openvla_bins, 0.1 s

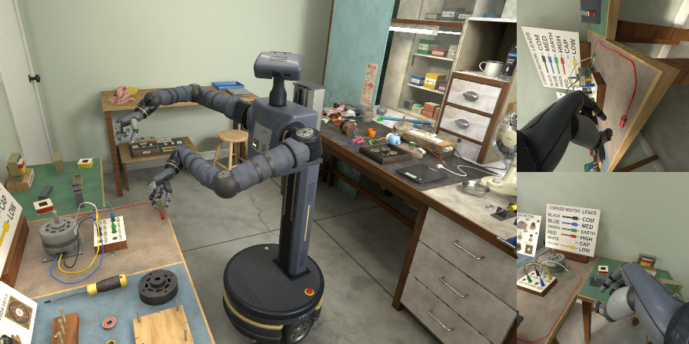R -535 -123 1372, 4 99 -15, -90 -3 -43, 8, tips 15 30 124, 15 63 125, 6 43 74, -10 40 66, -22 39 59. L -360 120 1256, 22 92 -33, 94 -10 34, 8, tips 16 -30 124, 15 -63 126, 6 -43 74, -10 -40 66, -22 -39 59. Base. Camera 722, 4 -90 -43

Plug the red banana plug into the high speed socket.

128 128 128 128 128 128 22 128 128 128 128 128 128 128 128 128 128 128 128 128 128 128 128 128 128 127 128 127 21 128 128 128 128 128 128 128 128 128 128 128 128 128 128 128 128 128 128
